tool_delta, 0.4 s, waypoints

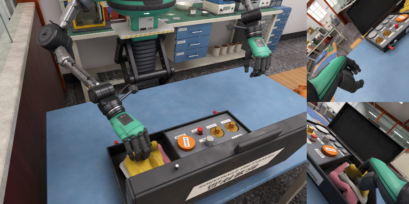R -27 487 382, 27 92 -30, 63 -40 -67, 0, tips 15 45 121, 21 59 126, 4 60 126, -13 52 122, -28 55 109. L 408 402 734, 0 100 -1, -27 1 96, 24, tips 15 -27 124, 21 -67 126, 4 -66 125, -13 -67 122, -28 -68 109. Base. Camera 546, 0 61 79, 100 -1 0

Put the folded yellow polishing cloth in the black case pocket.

R501500499500500500510t500487504i500499499m500499499r500507500l500506500 L500500500500500500501t500500500i500501499m500500500r500500500l500500500 B500500500
